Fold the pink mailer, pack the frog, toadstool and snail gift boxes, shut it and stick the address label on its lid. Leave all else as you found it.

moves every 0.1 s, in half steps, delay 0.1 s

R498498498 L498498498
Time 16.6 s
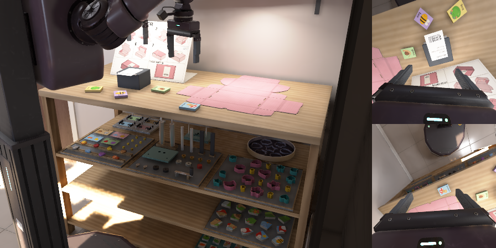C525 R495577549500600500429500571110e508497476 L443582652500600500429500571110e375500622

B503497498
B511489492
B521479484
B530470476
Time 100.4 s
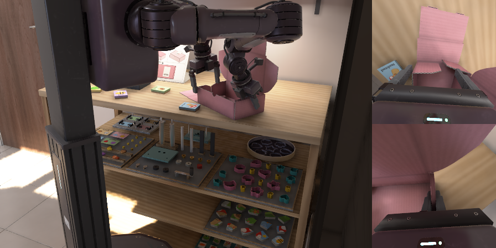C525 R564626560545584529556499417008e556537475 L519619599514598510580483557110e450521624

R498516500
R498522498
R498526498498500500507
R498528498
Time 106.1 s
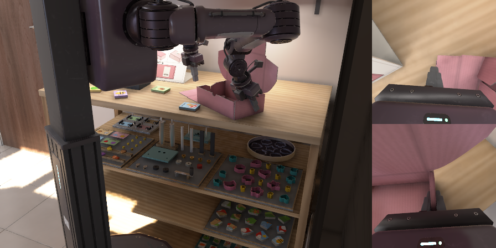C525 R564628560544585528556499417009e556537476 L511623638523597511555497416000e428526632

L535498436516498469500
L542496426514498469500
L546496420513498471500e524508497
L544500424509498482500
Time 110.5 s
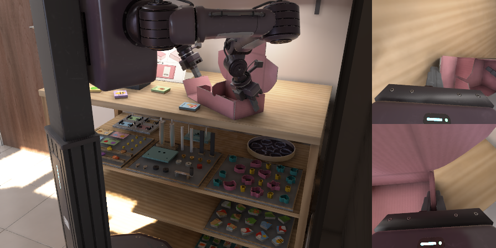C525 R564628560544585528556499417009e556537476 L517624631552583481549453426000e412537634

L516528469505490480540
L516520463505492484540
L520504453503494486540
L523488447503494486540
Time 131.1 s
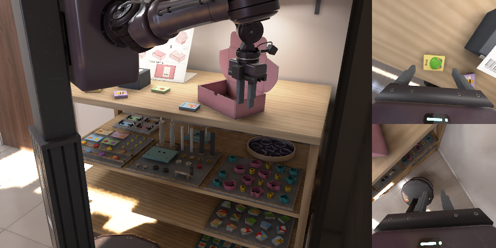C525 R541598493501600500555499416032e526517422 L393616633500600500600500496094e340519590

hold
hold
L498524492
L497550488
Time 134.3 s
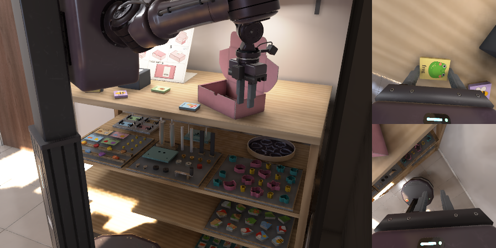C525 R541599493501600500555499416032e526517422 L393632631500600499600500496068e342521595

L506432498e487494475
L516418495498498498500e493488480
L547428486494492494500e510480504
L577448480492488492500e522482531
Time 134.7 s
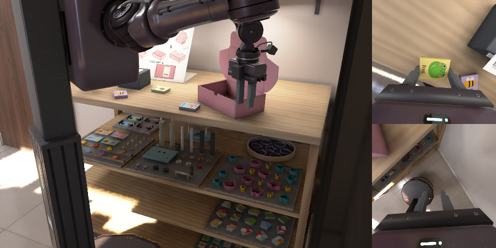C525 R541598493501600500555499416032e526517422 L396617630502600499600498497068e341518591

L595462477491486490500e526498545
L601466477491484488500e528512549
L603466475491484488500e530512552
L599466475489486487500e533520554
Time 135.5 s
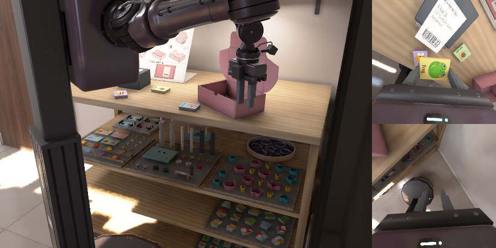C525 R541598493501600500555499416032e526517422 L440601620520597487596483522068e357528615

L567488477500490498500e554536549
L537496486
L523498489502498500500
L523498487504496500500
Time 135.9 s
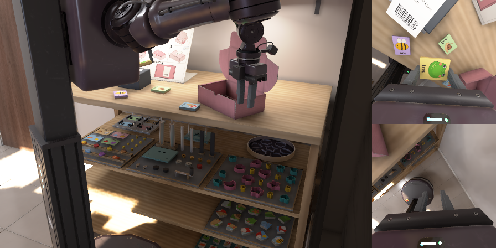C525 R541599493501600500555499416032e526517422 L454599616522597488594482528068e366534623

L525498487502496500500
L527498489502496500500
Re500498504 L527500489e533502518
L537500484504494502500e549490522
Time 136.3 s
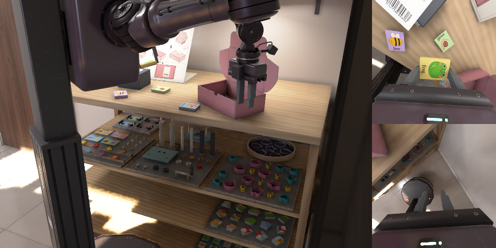C525 R541599493501600500555499416032e526517422 L460599613522597491594482530068e372538626

Re502504502 L569498473508490502500e596478539
L596500463512486505500e636468541
L604500459514486507500e651458531
L598500459512486507500e648444509
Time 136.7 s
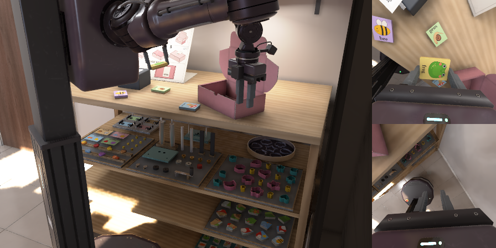C525 R541598493502600500555499416032e526518422 L476599607520598498591482537068e398531633

L594500459510486504500e641436489
L592500458510486504500e638430471
L592500460510486504500e634432453
L594500461510486504500e627434434
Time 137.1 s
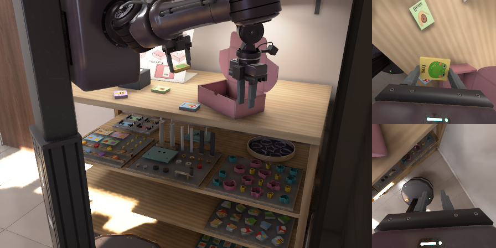C525 R541598493501600500555499416032e526518422 L498600599514599508588484545068e429516627

L594502459508488504500e618440420
L590508456504490504500e608462415
L586516452498492506500e598498425
L581522448490496507500
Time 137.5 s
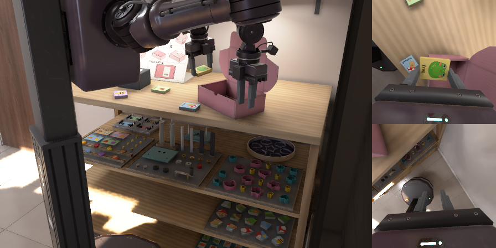C525 R541599493501600500555499416032e526518422 L519602589508599514584486553068e453508609

L573530446482498509500
L560530451482500509500
L542520466488500505500
L521510481492500502500
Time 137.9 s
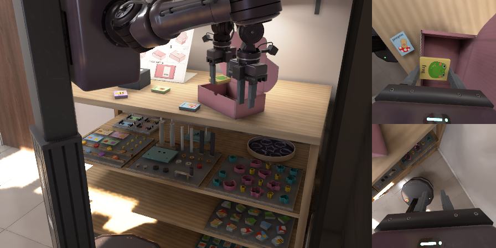C525 R541599493501600500555499416032e526518422 L535608578500600502584498555068e467516598

hold
L496498500
hold
hold
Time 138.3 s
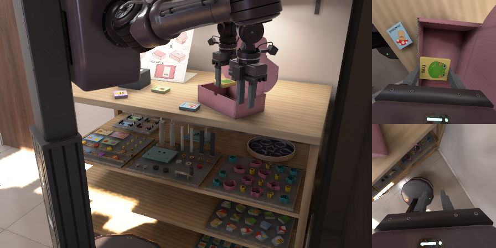C525 R541599493501600500555499416032e526518422 L536609577500600500583500555068e467517597

hold
hold
L496498502
L494498504
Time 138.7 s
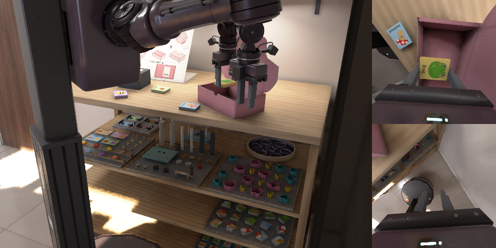C525 R541599493501600500555499416032e526518422 L537609576500600500583500555068e467517597

hold
hold
hold
L504520502
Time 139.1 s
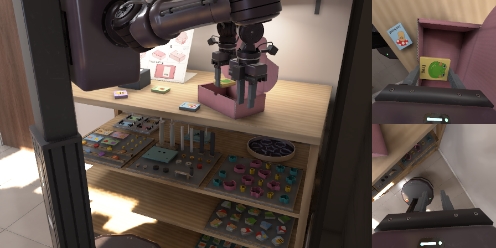C525 R541599493501600500555499416032e526518422 L536609577500600500583500555068e467517598

L512546507
L516568509502500500500
L515576511
L508570506
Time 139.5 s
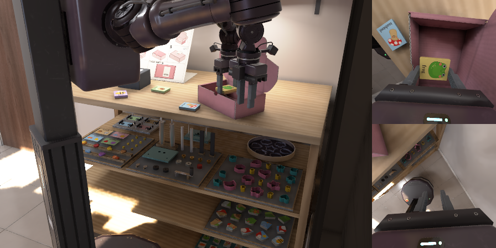C525 R541599493501600500555499416032e526518422 L539621578499600500584500555068e471526594

L500554504e513532483
L496532502
L496514500500500500511
L496506500
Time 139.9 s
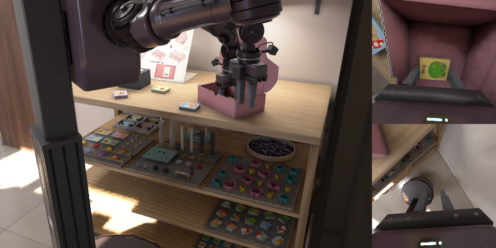C525 R541599493501600500555499416032e526518422 L540631579500600500583500555068e473530592

hold
hold
hold
hold
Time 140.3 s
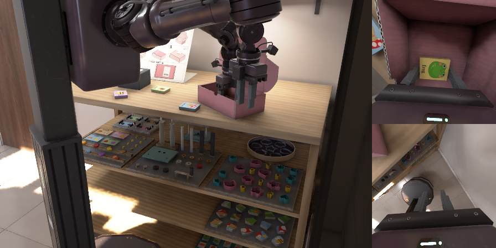C525 R541599493501600500555499416032e526518422 L540632579499600500584500555079e473531592

hold
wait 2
L496470500
L492442498
L484418493
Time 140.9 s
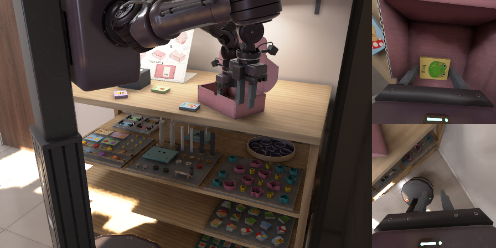C525 R541599493501600500555499416032e526518422 L541627579500600501584500555079e472527593

L474408491500502500500
L462422498500512500500
R496498504500500500540 L451448510498522500500
R489502517500496500540 L445470521498528500500
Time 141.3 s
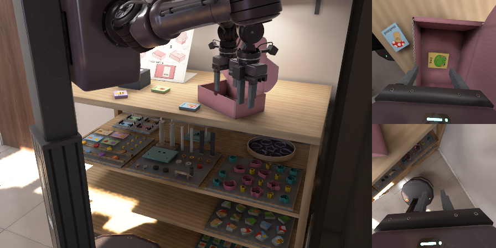C525 R541599493501600500555500416032e526518422 L534610578500600501587500549079e465516600

R480506537500492500540 L439484529500534500500e458470538
R467512564500488500540 L434490533500538502500e456472534
R456516586500484500540 L436490533500538502500e454478534
R451518594500482500540 L436490533500536500500e452480534
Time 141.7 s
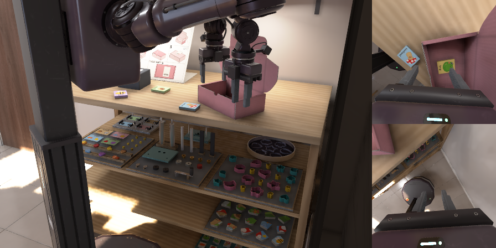C525 R536601504501600500561500421052e532513436 L521607584500600500597500525079e454509610

R451518596500480500535 L436490531500536500500
R449518594500480500500 L436490531500536500500
R449518594502482500500 L437490529500536502500
R451518594502482500500 L437490529500536502500
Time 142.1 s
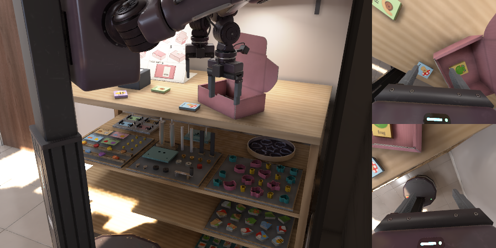C525 R525605525501600500572499431094e537510460 L508605592500600500600500496079e441505617

R453520594502482500500e494500612 L437490529500536500500
R451520594500480500500 L436490531500536500500
R451518594500480500500 L436488531500538500500
R451518594502482500500 L436488531500538502500e439510525
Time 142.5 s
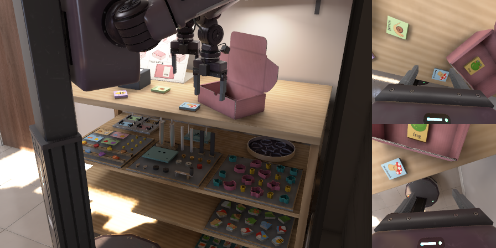C525 R515610547501600499581499442094e535511485 L494603599500600500595500468079e427503623

R451518592502482500500 L439490529500536502500e439512523
R454518588502482500500 L439492529500536500500
R460516580502484500500 L439490529500536500500
R469512559500488500500 L439488527500536502500
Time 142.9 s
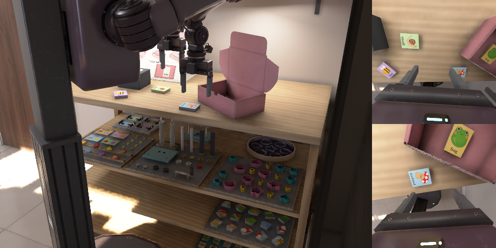C525 R505615567500600500589500454094e526515506 L480601606501600500582499442079e411505627

R480506535500492500500 L439488527502536502500
R491502514502496500500 L441488525502536500500
L447490521500534500500
L461492516500524502500
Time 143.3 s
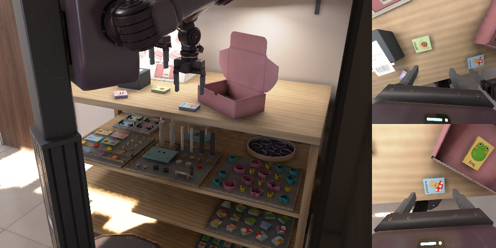C525 R501616575500600500591500458094e523516510 L467598613501600500563500422079e395510628

R502500496 L475494511500514502500e480502497
L488498503500508500500
hold
hold
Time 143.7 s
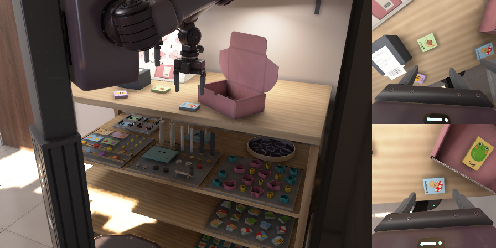C525 R501616575500600500591500458094e523516510 L462598615500600500554500416079e391511628

hold
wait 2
R498498494 L500496494
hold
R500498496 L500498496
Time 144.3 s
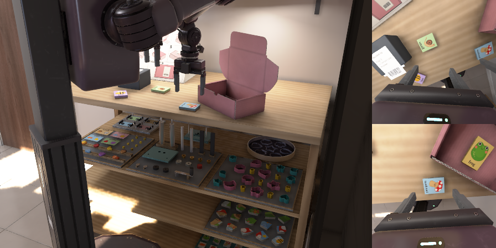C525 R501616574500600500591500458094e523516510 L462598615500600500554500416079e392510628

hold
hold
R500524498
R502550500
R504560500
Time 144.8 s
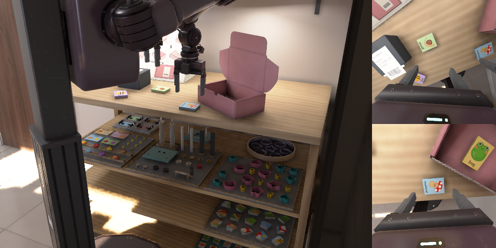C525 R501620574500600500591500458094e523519511 L462598615500600500554500416079e392510628

R502558498
R500544498
R500526496500500500500
R498510498
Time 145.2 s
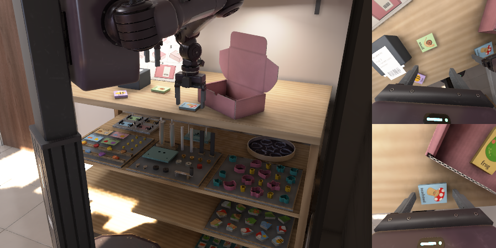C525 R502631575500600500591500458094e523525513 L462598615500600500554500416079e392510628

hold
hold
R500498496500500500495
hold
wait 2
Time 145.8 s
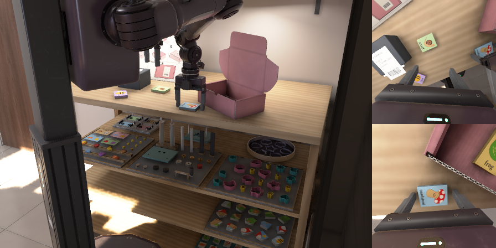C525 R502632575500600499591500458094e523526514 L462598615500600500554500416079e392510628

hold
R500500498502500500495
hold
R498498498500500500495
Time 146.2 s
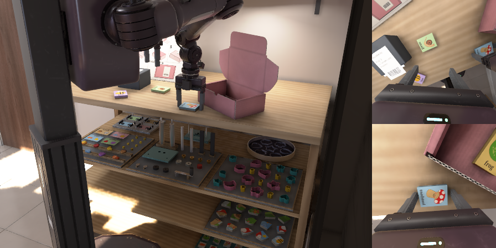C525 R502632575500600500591500458084e523526513 L462598615500600500554500416079e392510628

R498498498
R500498498500500500495
hold
R500498496500500500495
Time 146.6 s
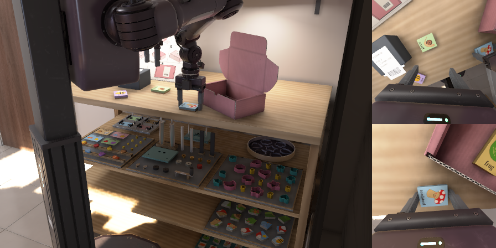C525 R502632575500600500591500458074e523526513 L462598615500600500554500416079e392510628

hold
R498500496500500500495
hold
R498500498500500500495
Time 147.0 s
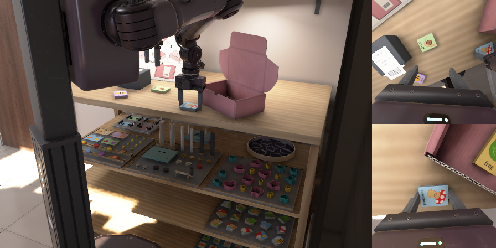C525 R502632575500600500591500458068e523526513 L462598615500600500554500416079e392510628

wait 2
R500482498e496482500
R500460498e498470494
R504434496500498500500
R508416494500494500500
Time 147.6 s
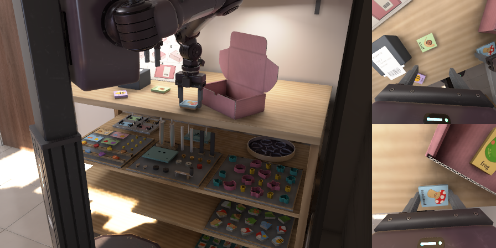C525 R502626575500600500591500459068e523520512 L462598615500600500554500416079e392510628

R522420491500484500500
R535434488500474500500
R545446484500468500500
R549450484500466500500
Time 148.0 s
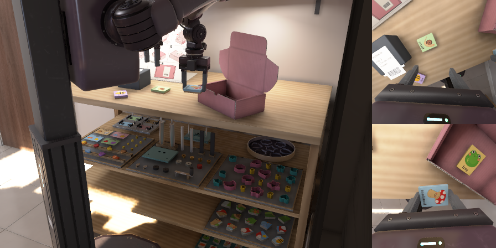C525 R508610573500600500596500473068e524510505 L462598615500600500554500416079e392510628

R551454484500464500500
R551458484500464500500
R551468482500464500500
R553480483500464500500
